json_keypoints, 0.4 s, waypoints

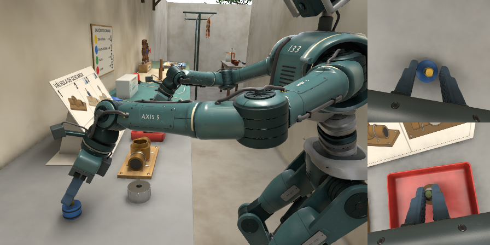R 608 -155 875, 53 8 -85, 14 -99 0, 12. L 643 403 857, 47 14 -87, 26 -97 -1, 36. Base. Camera 332 897 1203, 11 -95 -31, -99 -13 3
{"right": {"points": [545.0, -164.6, 976.8, 606.0, -139.6, 875.3, 610.5, -171.2, 875.2]}, "left": {"points": [586.4, 386.3, 961.4, 650.0, 375.7, 856.4, 635.4, 430.1, 857.2]}, "base": [0.0, 0.0, 0.000]}

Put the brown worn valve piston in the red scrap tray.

{"right": {"points": [545.4, -162.9, 973.2, 606.9, -145.5, 871.2, 609.6, -165.3, 871.3]}, "base": [-0.2, -0.3, 0.000]}
